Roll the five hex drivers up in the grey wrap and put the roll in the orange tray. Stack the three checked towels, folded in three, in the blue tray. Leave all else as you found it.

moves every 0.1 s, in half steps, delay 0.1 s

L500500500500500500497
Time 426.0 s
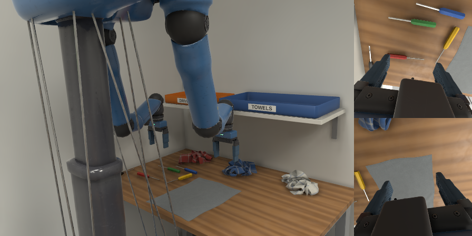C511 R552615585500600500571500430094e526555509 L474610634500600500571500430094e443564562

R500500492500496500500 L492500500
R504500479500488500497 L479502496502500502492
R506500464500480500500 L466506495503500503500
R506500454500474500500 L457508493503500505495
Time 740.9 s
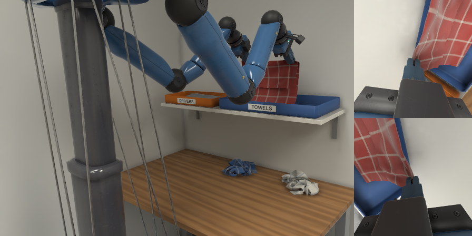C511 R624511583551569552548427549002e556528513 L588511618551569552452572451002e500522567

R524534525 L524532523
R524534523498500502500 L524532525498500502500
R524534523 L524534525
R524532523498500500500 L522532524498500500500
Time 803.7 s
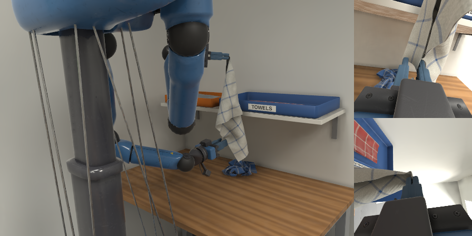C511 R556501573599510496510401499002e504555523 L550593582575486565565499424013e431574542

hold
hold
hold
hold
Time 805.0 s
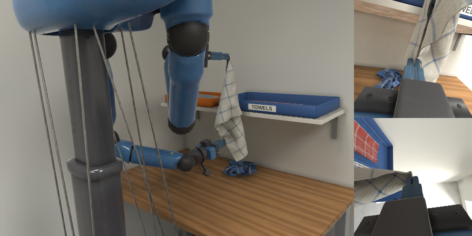C511 R556501573599510496510401499002e504555523 L550593582575486565565499424002e431574542

R510508498501494504500 L485494505496504517500
R513514495501490506500 L478492511493504524500
R515518495502488508500 L474488514492506528500
R517520494500486510500 L474488512490508531500
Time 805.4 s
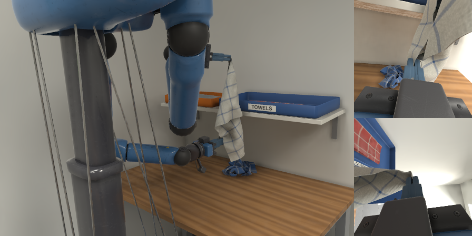C511 R558504573599514502514401499002e506557520 L547592584578500563563506422002e422573541

R519522494500486510500 L474488514490506531500
R519524492502488508500 L475490516490506531500
R519526492502488508500 L477494515492506530500
R519528492502486510500 L479492515500510527500
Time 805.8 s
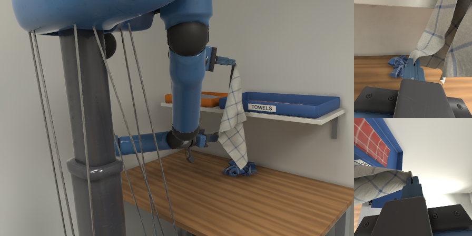C511 R562508571597520511520402500002e508559516 L542589587579520558557513419002e417572539

R518530490501486512500 L479492517511514524500
R518534488501486512500 L480490521519518520500
R520538487503484512500 L481490525522520518500
R520542487502484510500 L481490527524518517500
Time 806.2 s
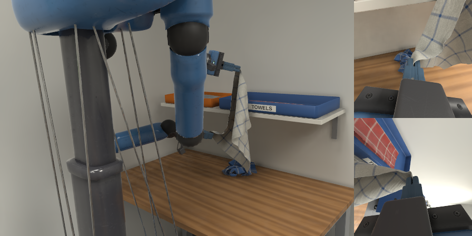C511 R566515569594528521528404502002e511563510 L537587591579531552545527415002e414572536

R521544485502484510500 L481490527524518517500
R521546485501486512500 L484490528524520515500
R519548486501486512500 L486492528524520517500
R519550486503484512500 L488492527524518517500
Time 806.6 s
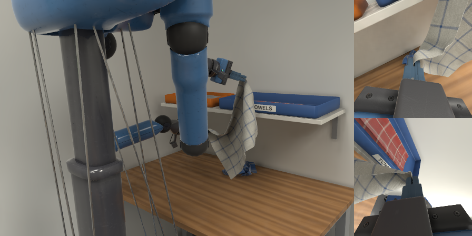C511 R571525566588535533536407504002e515568499 L533585597583532546528547416002e415571531

R519550484503484512500 L488492527524518517500
R519550484501484512500 L490492527524520517500
R517552486500484510500 L491492526524520517500
R515554484503484512500 L493492526524520515500
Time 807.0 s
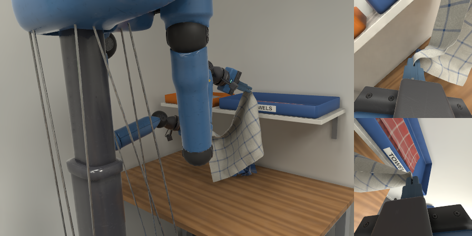C511 R575536563579542544543410508002e516572486 L530583603585535540510564424002e419572529

R513554485503482514500 L495494524524518515500
R508556482501480514500 L497494525524518517500
R503556477501480514500 L502494526524518517500
R498558474503480514500 L504494528522518518500
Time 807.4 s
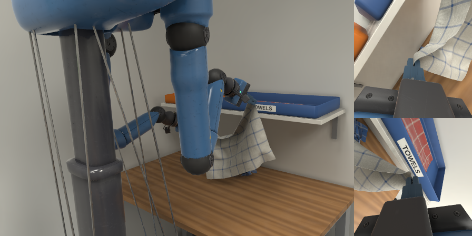C511 R578549559568549555551415513002e514574473 L529582609586538534491577437002e425573532

R496560472503480514500 L504494530522520518500
R493562469501478516500 L507494531524520517500
R490564465501478516500 L511494532524518515500
R486566462501480516500 L513494532522518516500
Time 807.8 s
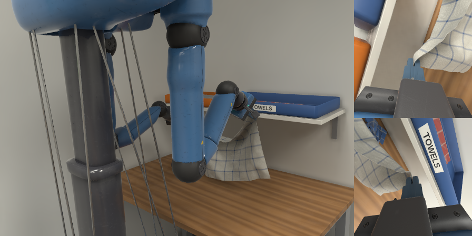C511 R577562553553554565557421520002e507574460 L531581615585543529472585455002e431574538

R484566463501480514500 L515494531522518518500
R485556469501482512500 L512496528519514514500
R489540476502488510500 L509498521514512509500
R493522487501494506500 L506498511507506505500
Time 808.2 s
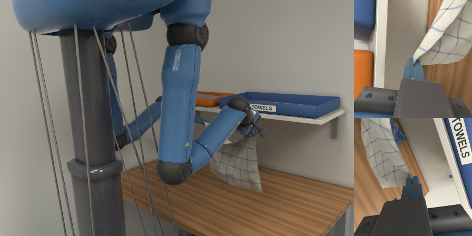C511 R574576545536558573562426528002e497572454 L534580622584549525458587474002e438574547

L503498503502502502500
R500502498
hold
hold
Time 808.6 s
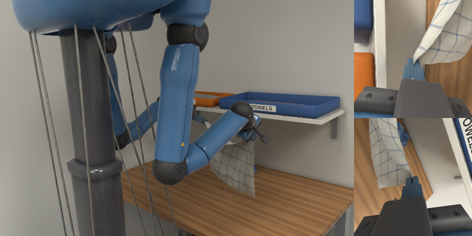C511 R573579543533558574563428529002e494571453 L535579624583549524455587478002e439574549

R500498500
hold
R500500500500498500500
R500500500
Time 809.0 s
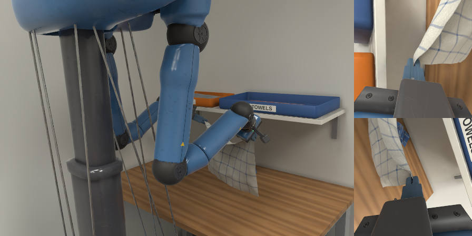C511 R573579543533558574563428529002e494572453 L535579624583549524455587478002e439574548

hold
hold
hold
hold
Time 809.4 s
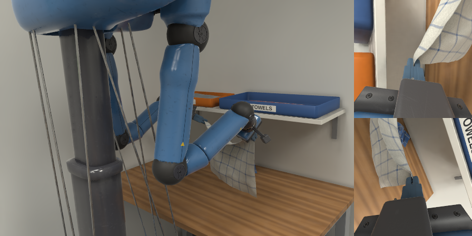C511 R573579543532558575563428529002e494572454 L535579624583549524455587478002e439574548

hold
hold
hold
hold
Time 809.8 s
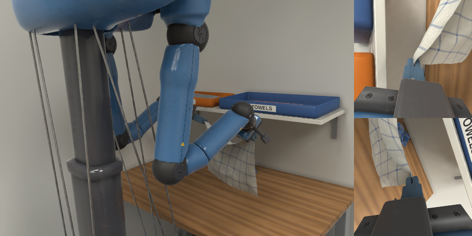C511 R573579543532558575563428529002e494572454 L535579624583549524455587478002e439574548

hold
hold
hold
hold
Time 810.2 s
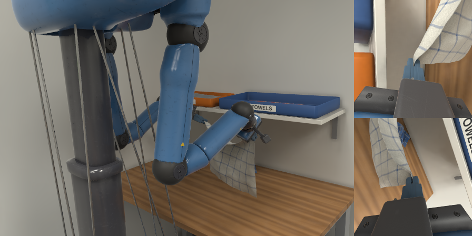C511 R573579543532558575563428529002e494572454 L535579624583549524455587478002e439574548

hold
hold
hold
hold
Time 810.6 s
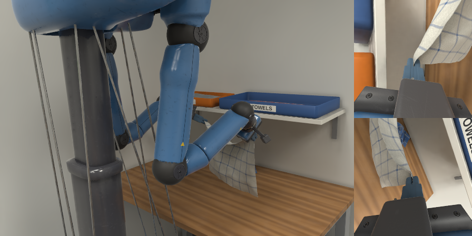C511 R573579543532558575563428529002e494572454 L535579624583549524455587478002e439574548

hold
hold
hold
hold
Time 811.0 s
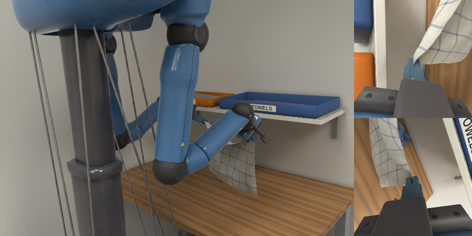C511 R573579543532558575563428529002e494572454 L535579624583549524455587478002e439574548

hold
hold
R490508494498500502500 L489508496499500504500
R481518486 L478518493498500509500
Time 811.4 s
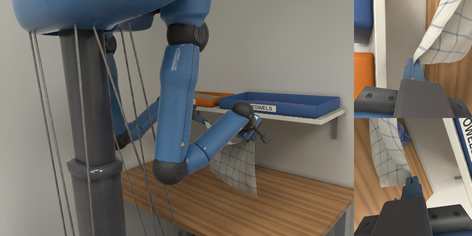C511 R573579543532559574563428530002e494572454 L534580624583550524455586478002e439574548

R471526480499500504500 L467526489494500511500
R464532477497500505500 L458534485491500516500
R460538476495502505500 L455538483492500518500
R460542476493502508500 L457540483493500516500
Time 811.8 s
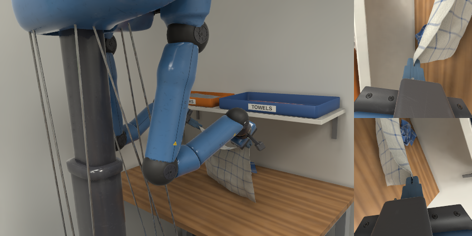C511 R566586539530561573565431531002e488569449 L526586621578559522446580474002e437574546

R460544478494500510500 L459544480491500516500
R460546478494500510500 L459546480492500518500
R458548476493502508500 L457548481492500518500
R456550477493502508500 L454550479492500518500
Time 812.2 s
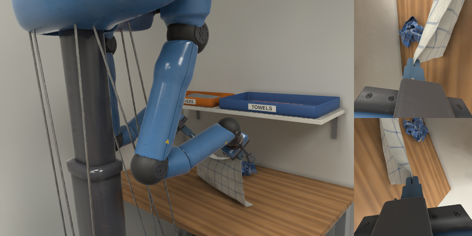C511 R557596534527566570570437533002e482565441 L517596617569570518436571470002e434574542

R454552477494502510500 L454552477492500518500
R454554477494502510500 L454554479491500516500
R456554477492500508500 L456554479491500516500
R456552477492500508500 L456552477492500518500
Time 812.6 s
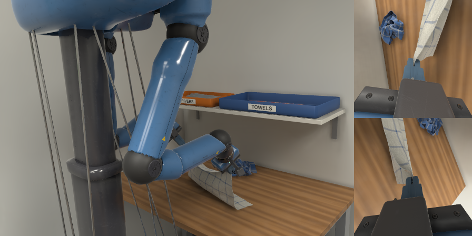C511 R547608529523571566574443535002e479561433 L507608612560579513428560465002e432574537

R456552479494502510500 L456552479492500518500
R456554479494502510500 L456554479493500516500
R456552479494502510500 L456552479493500514500
R458552478493500508500 L458552478493500514500
